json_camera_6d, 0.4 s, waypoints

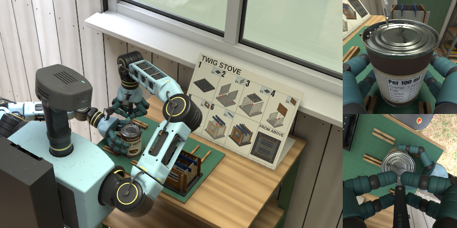R -145 12 1869, -6 81 58, -99 -11 6, 3, tips 19 -11 106, 19 8 104, -19 15 108, -19 -13 107. L -144 99 1947, 84 52 -19, -49 56 -66, 64, tips 19 40 131, 19 -40 131, -19 -42 132, -19 42 131. Base. Camera 1415, 2 -76 -65
{"right": {"position": [-0.145, 0.012, 1.869], "rotation": [-0.113, 0.576, -0.809, -0.992, -0.113, 0.057], "gripper": 0.003, "thumb": [0.019, -0.011, 0.106], "index": [0.019, 0.008, 0.104], "middle": [-0.019, 0.015, 0.108], "ring": [-0.019, -0.013, 0.107]}, "left": {"position": [-0.144, 0.099, 1.947], "rotation": [0.239, -0.647, -0.724, -0.495, 0.561, -0.664], "gripper": 0.064, "thumb": [0.019, 0.040, 0.131], "index": [0.019, -0.040, 0.131], "middle": [-0.019, -0.042, 0.132], "ring": [-0.019, 0.042, 0.131]}, "base": [0.000, 0.000, 0.000]}

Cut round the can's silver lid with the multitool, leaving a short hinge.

{"right": {"position": [-0.144, 0.007, 1.891], "rotation": [-0.114, 0.567, -0.816, -0.993, -0.100, 0.069], "gripper": 0.005, "thumb": [0.019, -0.012, 0.106], "index": [0.019, 0.010, 0.105], "middle": [-0.019, 0.009, 0.104], "ring": [-0.019, -0.008, 0.104]}, "left": {"position": [-0.144, 0.100, 1.948], "rotation": [0.241, -0.647, -0.724, -0.495, 0.560, -0.664], "gripper": 0.049, "thumb": [0.019, 0.029, 0.131], "index": [0.019, -0.024, 0.128], "middle": [-0.019, -0.025, 0.130], "ring": [-0.019, 0.025, 0.130]}, "base": [0.000, 0.000, 0.000]}
